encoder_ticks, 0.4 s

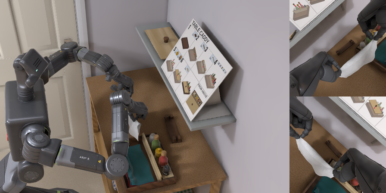R joints 76 23 -57 107 49 -95 56, 504 -24 196, -2 9 -100, 98 22 0, 0, tips 15 30 123, 18 45 123, 6 45 63, -10 43 56, -22 42 51. L joints 87 50 -71 116 -115 79 -125, 492 152 194, -3 -8 -100, -98 20 1, 0, tips 16 -43 122, 16 -58 124, 7 -45 63, -10 -43 56, -22 -41 51. Torso joints 255. Base. Camera 142 -1325 1468, 22 73 -64, 96 -28 2
2914,2310,1396,3268,2606,965,2690,0,15,30,123,18,45,123,6,45,63,-10,43,56,-22,42,51,3043,2614,1242,3365,744,2947,624,0,16,-43,122,16,-58,124,7,-45,63,-10,-43,56,-22,-41,51,255,0,0,2048

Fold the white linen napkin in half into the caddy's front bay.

2888,2413,1442,3313,2651,982,2636,0,16,36,122,18,43,122,6,45,63,-10,43,56,-22,42,50,3071,2503,1206,3344,709,2978,710,1,16,-45,121,16,-56,123,7,-45,63,-10,-43,56,-21,-41,52,255,0,0,2048
